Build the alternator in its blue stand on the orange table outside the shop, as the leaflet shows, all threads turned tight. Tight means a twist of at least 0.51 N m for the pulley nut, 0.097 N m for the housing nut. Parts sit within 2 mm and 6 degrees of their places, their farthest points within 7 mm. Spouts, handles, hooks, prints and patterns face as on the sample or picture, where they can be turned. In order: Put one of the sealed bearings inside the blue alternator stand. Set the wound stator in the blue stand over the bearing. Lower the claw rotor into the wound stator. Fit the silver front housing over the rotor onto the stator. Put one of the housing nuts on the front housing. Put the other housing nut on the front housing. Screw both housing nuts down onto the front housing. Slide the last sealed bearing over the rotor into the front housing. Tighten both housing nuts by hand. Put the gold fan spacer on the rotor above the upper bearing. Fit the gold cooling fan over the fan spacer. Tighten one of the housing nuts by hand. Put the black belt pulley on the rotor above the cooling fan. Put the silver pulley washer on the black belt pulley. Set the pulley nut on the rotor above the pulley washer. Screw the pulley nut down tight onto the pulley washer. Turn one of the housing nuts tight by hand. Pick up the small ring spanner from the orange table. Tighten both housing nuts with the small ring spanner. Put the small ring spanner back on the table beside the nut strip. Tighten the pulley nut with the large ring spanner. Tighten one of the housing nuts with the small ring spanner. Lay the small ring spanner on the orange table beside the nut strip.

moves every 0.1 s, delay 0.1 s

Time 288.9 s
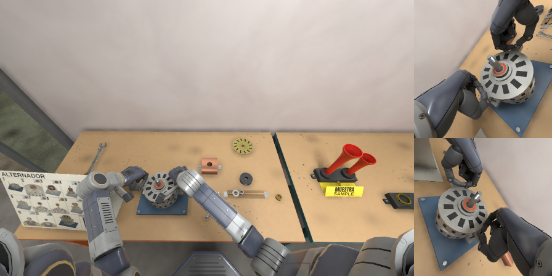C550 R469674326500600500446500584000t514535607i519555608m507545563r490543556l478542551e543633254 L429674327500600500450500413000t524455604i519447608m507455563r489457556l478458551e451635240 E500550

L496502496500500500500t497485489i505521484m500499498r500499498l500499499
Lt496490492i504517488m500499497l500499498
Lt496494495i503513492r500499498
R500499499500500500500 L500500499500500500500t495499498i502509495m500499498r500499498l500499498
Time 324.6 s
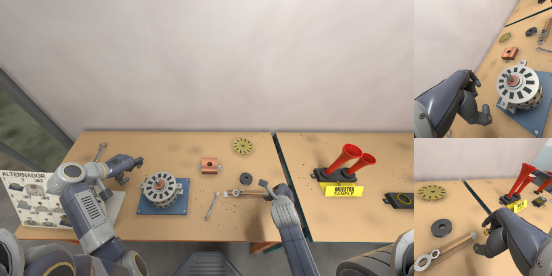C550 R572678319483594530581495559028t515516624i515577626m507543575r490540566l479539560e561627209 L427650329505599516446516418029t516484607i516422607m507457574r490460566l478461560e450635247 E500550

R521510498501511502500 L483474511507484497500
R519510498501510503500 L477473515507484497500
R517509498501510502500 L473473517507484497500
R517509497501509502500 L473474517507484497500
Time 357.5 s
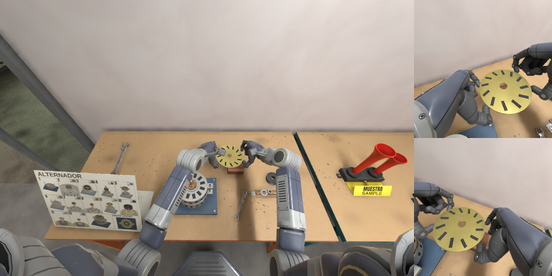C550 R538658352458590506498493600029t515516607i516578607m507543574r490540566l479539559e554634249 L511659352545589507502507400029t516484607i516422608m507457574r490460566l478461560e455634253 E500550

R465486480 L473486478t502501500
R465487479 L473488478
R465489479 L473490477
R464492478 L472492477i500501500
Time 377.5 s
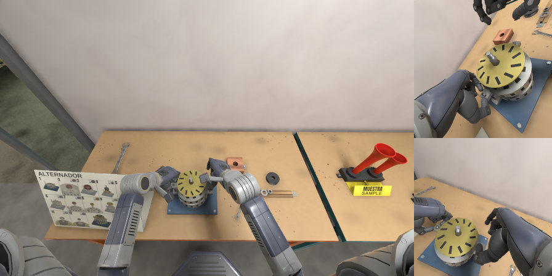C550 R501653326460591505499494600033t516514610i515580610m507543574r490540566l479539559e557634232 L463674327500600500450500413008t518470606i518436608m507456571r490459562l478461556e444634229 E500550

L500499499500497500500r500500503l501500503
L500499498500482500500t500497499i500503498e497498491
L500500497500466500500t500499501i500501500r500500502e498497486
L500499498501468500500t500497499i500504499m500500499r500500499
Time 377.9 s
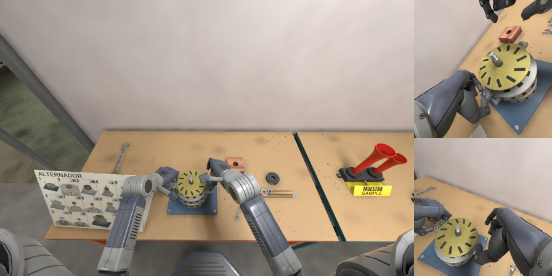C550 R501653326460591505499494600033t516514610i515580610m507543574r490540566l479539559e557634232 L463674326500600499467499406006t518468606i518438607m507456574r490459565l479461559e444633228 E500550

L501498499501484500500t500493497i501507497m500500497r500500497l500500498
Lt500501500i500499500m500500501r500500501l500500501
Lt500503502r500500502l500500501
Li499496502
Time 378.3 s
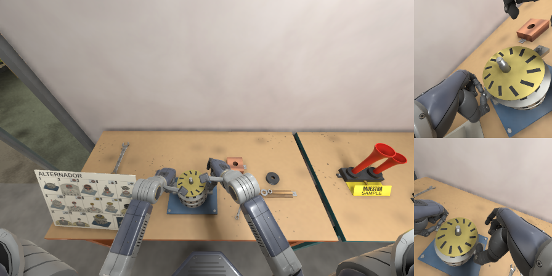C550 R501653326460591505499494600033t516514610i515580610m507543574r490540566l479539559e557634232 L463674326500600500488500401002t518466605i518440606m507456573r490460565l479461559e443633225 E500550

Lt500497501i500504501
L500499499t500495500
L500500499i501505500
Li501505500
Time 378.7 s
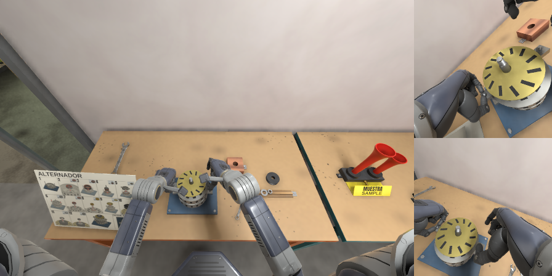C550 R501653326460591505499494600033t516514610i515580610m507543574r490540566l479539559e557634232 L463674326500600500488500401000t518464607i518442608m507456574r490459566l479461560e443633225 E500550

Lt500503500i500501500
L500500499t501494495i502508495m500500498r500500498l500500499
Lm500500497r500500497l500500497
Lt500493497i501507496m500500497r500500497
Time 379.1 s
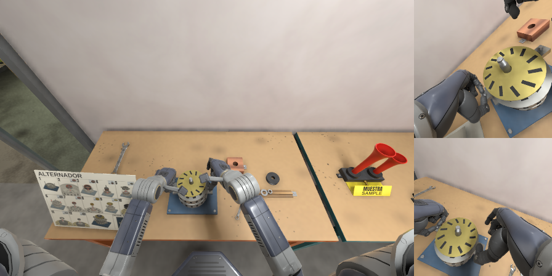C550 R501653326460591505499494600033t516514610i515580610m507543574r490540566l479539559e557634232 L462674327500600500488500401000t518465606i520444608m507456573r490459565l478461559e443633225 E500550

Lt500493497i500508496m500500497r500500497l501499498
Lt500492496m500500497r500499498l501499498
Li502509495
hold
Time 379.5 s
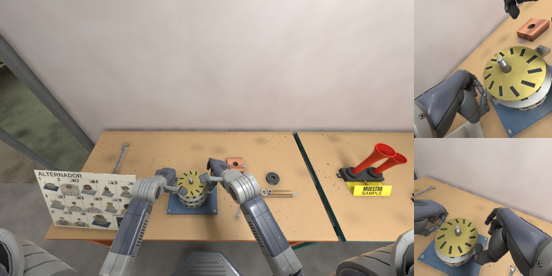C550 R501653326460591505499494600033t516514610i515580610m507543574r490540566l479539559e557634232 L463674327500600500488500401000t518464606i519444608m507456569r490459562l479460556e443633225 E500550

Lt501490495i502510494m500500499r500500499
hold
Lt501489494i501512493m500500499l500500499
hold
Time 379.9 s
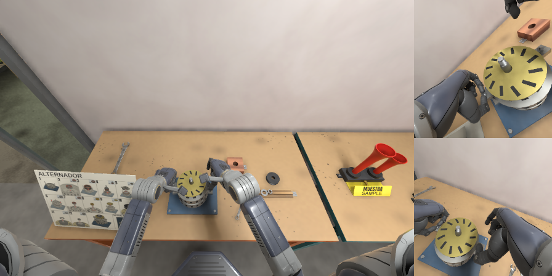C550 R501653326460591505499494600033t516514610i515580610m507543574r490540566l479539559e557634232 L462674327500600500488500401000t518464606i520443608m507456568r490459561l479460555e443633225 E500550

L500500499500501500500
Lt502488493i503513492m500500499r499499499
Lt502487492l500500499
Lt501486492i503514491r500499499
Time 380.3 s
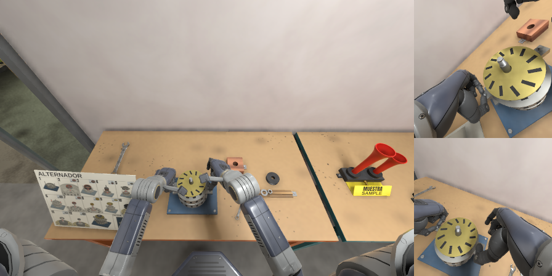C550 R501653326460591505499494600033t516514610i515580610m507543574r490540566l479539559e557634232 L463674327500600500487500401000t518464606i518444608m507456567r490458560l479460554e443633225 E500550

hold
Lt501485491i503515490m500499499r500500499
hold
Lt502484490i503516489r500500499
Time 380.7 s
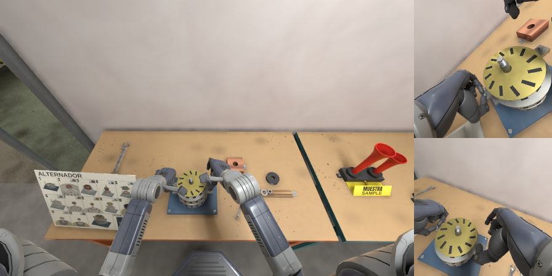C550 R501653326460591505499494600033t516514610i515580610m507543574r490540566l479539559e557634232 L462674327500600500487500401000t518464606i519444608m507456566r490458559l478460554e443633225 E500550

L501500499500509500500
L501500499500519500500t502483489i503517488m500500499r500500499l500499499
L501500499500516499500
Lt502482488i504518487m500500499
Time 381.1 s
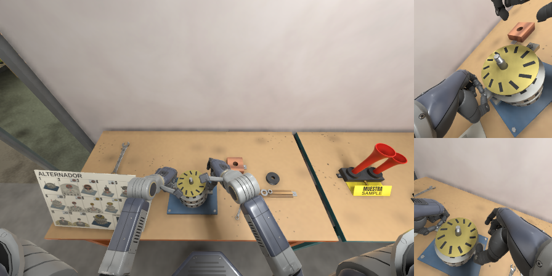C550 R501653326460591505499494600033t516514610i515580610m507543574r490540566l479539559e557634232 L463674327500600500471500404000t519464606i519443608m507455565r490458558l478459553e444633226 E500550

hold
Lt501481487i504519486m500500499r500499499
hold
Lt502480487i505520486r500499499l500500499
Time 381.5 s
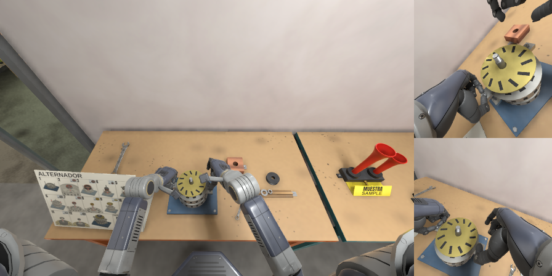C550 R501653326460591505499494600033t516514610i515580610m507543574r490540566l479539559e557634232 L463674327501600500469500405000t518464606i519443608m507455564r490458558l478459552e445633227 E500550

Lt503479486i505520485m500500499
L501500499500505500500
L501500499500514500500t503478485i505521484r500500499
L501500499501516500500
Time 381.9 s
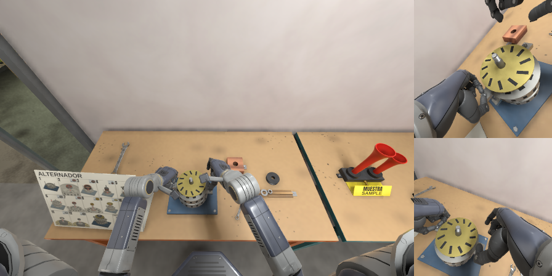C550 R501653326460591505499494600033t516514610i515580610m507543574r490540566l479539559e557634232 L463673327501600500464500407000t518464606i518443608m507455563r490457557l478459552e445633227 E500550

L501500499501509500500
L501500498500503501500
hold
hold
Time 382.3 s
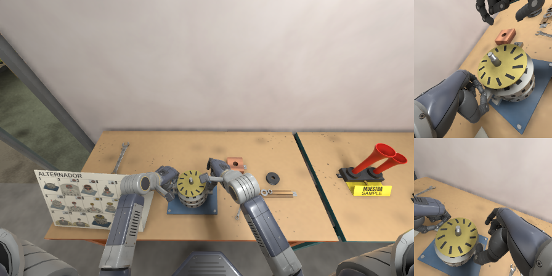C550 R501653326460591505499494600033t516514610i515580610m507543574r490540566l479539559e557634232 L463673327500600500453500412000t518464606i518443608m507455563r490457556l478459551e446634229 E500550

hold
hold
L501500498500505500500
L501500499500509500500
L501500499500507500500
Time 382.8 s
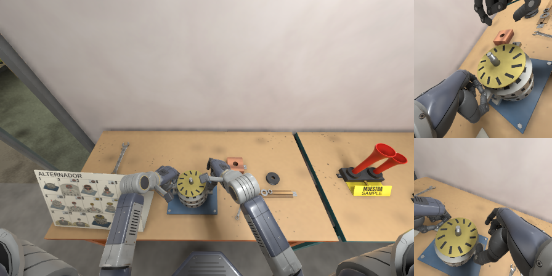C550 R501653326460591505499494600033t516514610i515580610m507543574r490540566l479539559e557634232 L463673327500600500449500414000t518464607i518443608m507455563r490457556l478459551e446634229 E500550

hold
hold
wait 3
L500501498500504500500
L501501498500507500500
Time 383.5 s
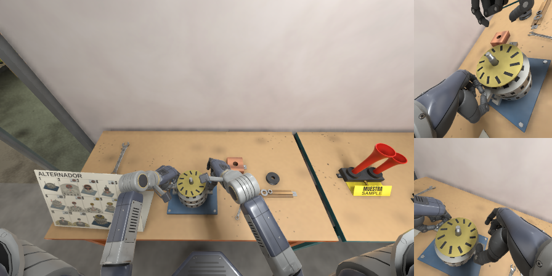C550 R501653326460591505499494600033t516514610i515580610m507543574r490540566l479539559e557634232 L463673327500600500445500416000t518464607i518443608m507455563r490457556l478459551e447634231 E500550

L501501498500505500500
hold
L500501498500501500500
hold
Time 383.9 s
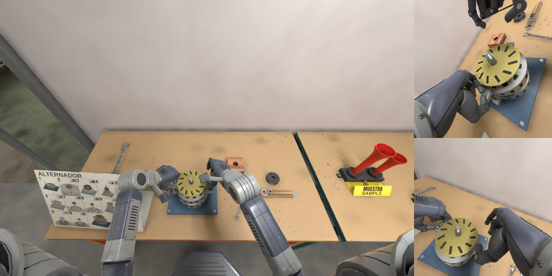C550 R501653326460591505499494600033t516514610i515580610m507543574r490540566l479539559e557634232 L463673327501600500440501420000t518464606i518443608m507455563r490457556l478459551e448634232 E500550

hold
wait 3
L500499499
hold
hold
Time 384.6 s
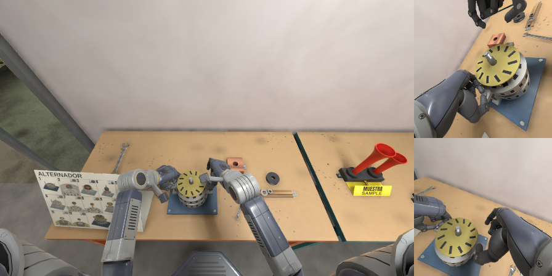C550 R501653326460591505499494600033t516514610i515580610m507543574r490540566l479539559e557634232 L463673327501600500440500420000t518464607i518443608m507455563r490457556l478459551e448634232 E500550

hold
L500500498t501486491i503514491
Lt500498499i500503499
L500501498t500501500i500499500
Lt500503500i500497500
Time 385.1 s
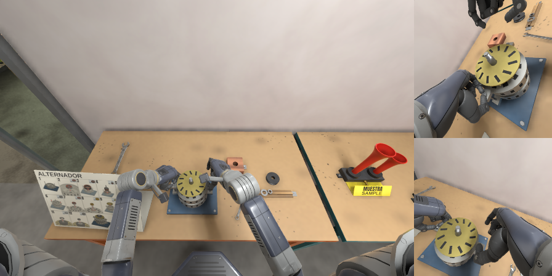C550 R501653326460591505499494600033t516514610i515580610m507543574r490540566l479539559e557634232 L463673327501600500440501420000t518464607i518443608m507455563r490457556l478459551e447634232 E500550

Lt500505501i499496500
Lt500505500i499494500m500500502r500501501l500501501
L501499499500500501500i500495500m500501505r500502504l501501504
Li500496500m500502507l501501503
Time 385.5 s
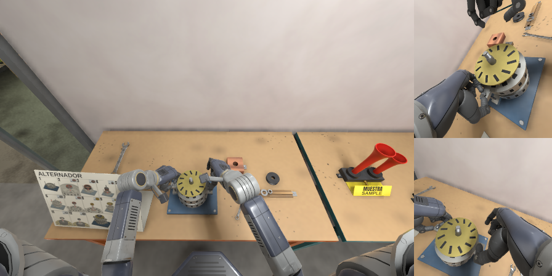C550 R501653326460591505499494600033t516514610i515580610m507543574r490540566l479539559e557634232 L463674327501600500440500420006t518468607i518439608m507455564r490457557l478459552e447634232 E500550

L501499500m499501507r500503504l501502503
Li500499499m499500505r500501505l501502503
Lm500499503
Li500501500r500499503l500500502
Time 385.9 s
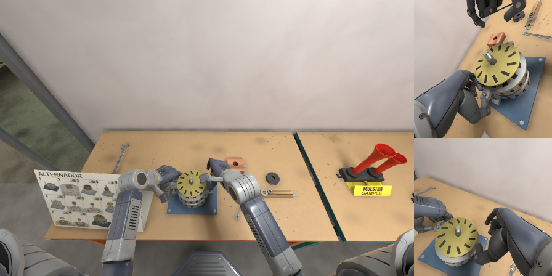C550 R501653326460591505499494600033t516514610i515580610m507543574r490540566l479539559e557634232 L463674327500600500440500420008t518470606i518435608m506457572r490461562l479462556e448634232 E500550

L500499498500497500500t500499500m500500501
L500499498500481501500t500499500i500502500r500500501l500500501
L499499498500464501500l500499501e493496479
L500499498501458500500i500501500e497496481
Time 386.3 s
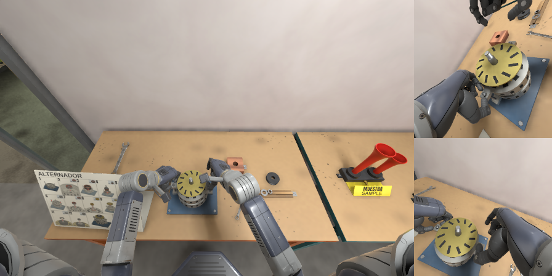C550 R501653326460591505499494600033t516514610i515580610m507543574r490540566l479539559e557634232 L463674327499600499450499414008t518469606i518436608m506457574r490460565l479462558e446634230 E500550

L500498498501459500500l500499501
L501498498501459500500
L501499498501457500500
L499499499501463500500
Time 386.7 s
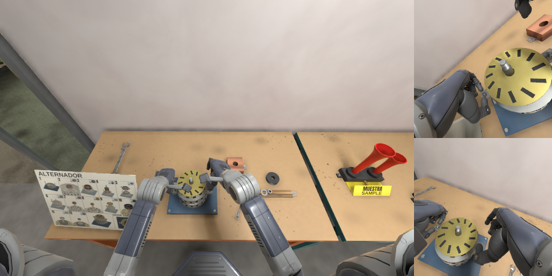C550 R501653326460591505499494600033t516514610i515580610m507543574r490540566l479539559e557634232 L463674326500600499509499400007t518469606i518437608m506457574r490460566l478461559e445633225 E500550

L499499500501479500500
L500499499
hold
hold
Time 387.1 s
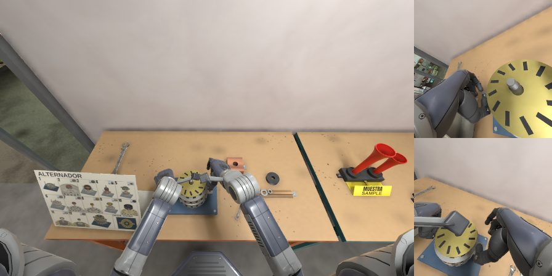C550 R501653326460591505499494600033t516514610i515580610m507543574r490540566l479539559e557634232 L463673326500600500542500409007t518469606i518437608m506457574r490460566l478461559e445634229 E500550

hold
L500500500t500498500i500503500
L499501500t500496500i501505500
Lt500496500i501505500
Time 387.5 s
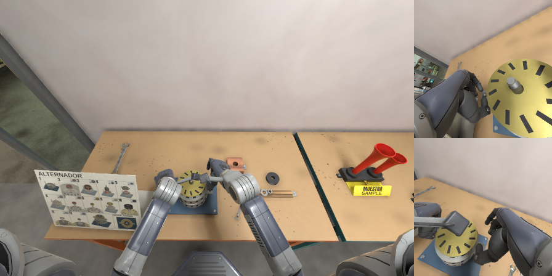C550 R501653326460591505499494600033t516514610i515580610m507543574r490540566l479539559e557634232 L463673326500600500542500409006t518468606i518437608m506457574r490460566l478461559e445634229 E500550

Lt500497500i501505500
Li500505500
Lt500503500i500505500
Lt500499498i500504498
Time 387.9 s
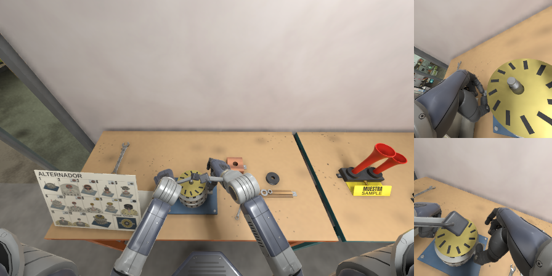C550 R501653326460591505499494600033t516514610i515580610m507543574r490540566l479539559e557634232 L462674326500600500542500409000t518465607i519443608m506457574r490460566l478461559e445634229 E500550

Lt501489493i502511492m500500498r500499498l501500498
Lt502480488i504518486m500500497r500500497
Lt503478486i503520484m500500497l501500497
Lt503476485i501522483m500500497r500500497
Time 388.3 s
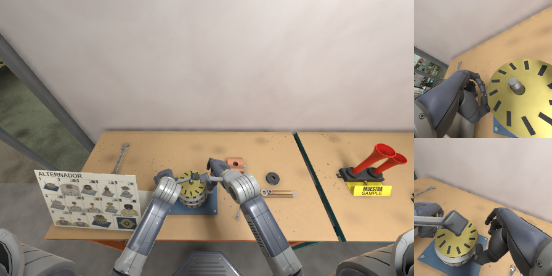C550 R501653326460591505499494600033t516514610i515580610m507543574r490540566l479539559e557634232 L462674326500600500542500409000t518466606i522444609m506457572r490460564l479461558e445634229 E500550

Lm500500497r500500497l500500498
Li505522483m500500497r500500497l500500498
Lt505477484m500500497r499500497l500500498
hold
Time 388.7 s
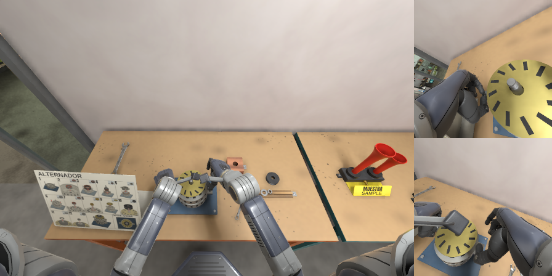C550 R501653326460591505499494600033t516514610i515580610m507543574r490540566l479539559e557634232 L462673326500600500542500409000t516465607i519444609m506457568r491460560l479460555e445634229 E500550

Lm500500497r500499498l500499498
L500501498
hold
Lm500499498r499499499l500499498
hold
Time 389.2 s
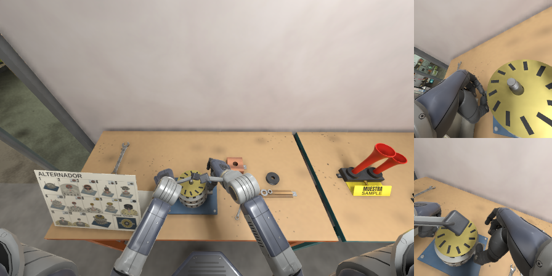C550 R501653326460591505499494600033t516514610i515580610m507543574r490540566l479539559e557634232 L462673326500600500542500409000t517465607i518444609m506456563r490459557l478459552e445634229 E500550

hold
L500501499499508500500t505477483m500499500r500499499
L500501499499515500500
L500501499500511500500
hold
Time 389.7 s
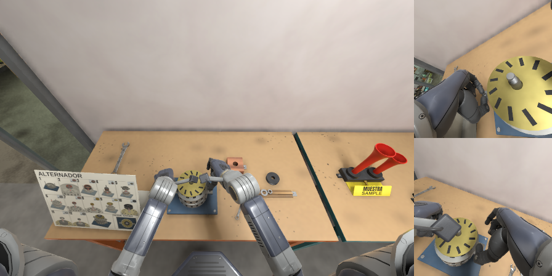C550 R501653326460591505499494600033t516514610i515580610m507543574r490540566l479539559e557634232 L462673326500600500530500405001t518465607i518444609m506455563r490458556l478459551e445633228 E500550

hold
hold
L500501499500510500500
L500501499500518500500
L501501499500514500500
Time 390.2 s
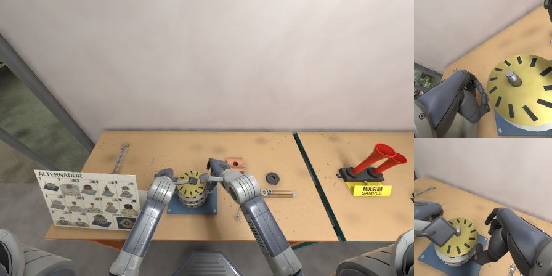C550 R501653326460591505499494600033t516514610i515580610m507543574r490540566l479539559e557634232 L462673326500600500523500403001t519465607i518444609m506455563r490458556l478459551e445633226 E500550

hold
hold
hold
hold
L501501499500510500500
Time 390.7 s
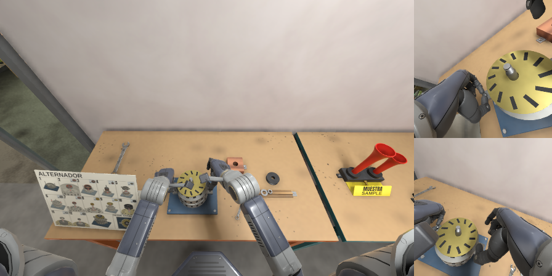C550 R501653326460591505499494600033t516514610i515580610m507543574r490540566l479539559e557634232 L462673327500600500511500401000t520465607i518444609m506455563r490458556l478459551e445633225 E500550

L501501499500518500500
L502501499500514500500
hold
L502501498
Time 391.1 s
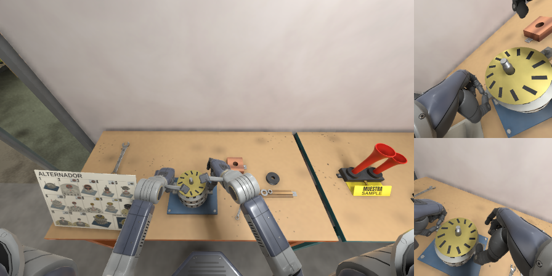C550 R501653326460591505499494600033t516514610i515580610m507543574r490540566l479539559e557634232 L462673327500600500495500400000t521465607i518444608m506455563r490458556l478459551e446633225 E500550

hold
hold
L502501498500510500500t499477483r500499499
L502501499500518500500
L503501499500513500500
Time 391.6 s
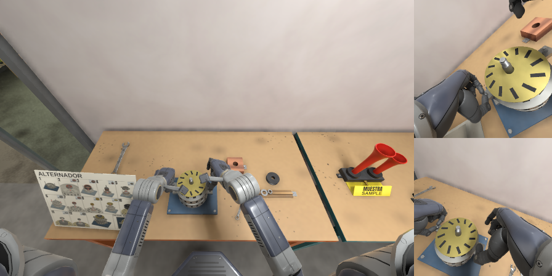C550 R501653326460591505499494600033t516514610i515580610m507543574r490540566l479539559e557634232 L462673327500600500488500401000t521464607i518444609m506455563r490458556l478459551e446633225 E500550

L503501498500505500500
hold
hold
hold
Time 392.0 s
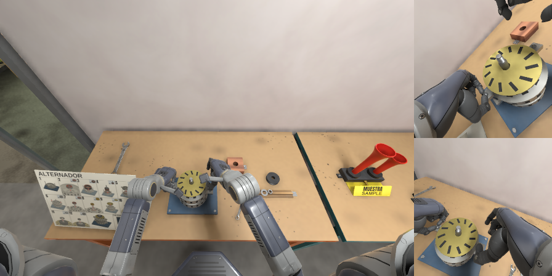C550 R501653326460591505499494600033t516514610i515580610m507543574r490540566l479539559e558634232 L462673327500600501477501403000t521464607i518444609m506455563r490457556l478459551e446633226 E500550

L501499499500500500500
hold
hold
hold
L500499499
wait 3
Lt498478483
L501500499t499487492i503514492
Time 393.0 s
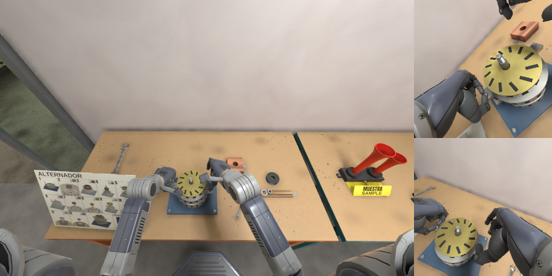C550 R501653326460591505499494600033t516514610i515580610m507543574r490540566l479539559e557634232 L462673327500600501477501403000t520464607i518444609m506455563r490457556l478459551e446633225 E500550

L502501498499501500500t500499499i500502499
Lt501502500i500499500
L503502498t502503500i500497500
L502501498t501504500i499496500
Lt500504500i499493499m500501502r500501502l500501501
